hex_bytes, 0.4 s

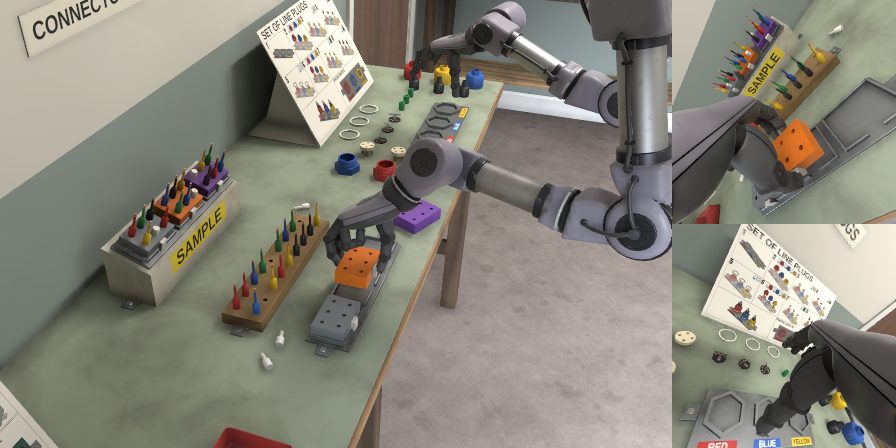R 233 644 1549, -19 97 13, -74 -23 63, 96, tips 15 -12 123, 26 105 124, 5 106 125, -16 106 122, -40 102 103. L 39 722 954, -9 97 -23, 94 0 -34, 57, tips 15 -9 124, 24 -81 126, 5 -81 125, -12 -43 56, -28 -40 51. Base. Camera 786, 0 56 83, 100 0 0

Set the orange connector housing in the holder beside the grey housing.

80080080080080080000080080080080080080080080080080080080080080080082E8018BA800800800904800800800800800800800800800800800800800800800800800800
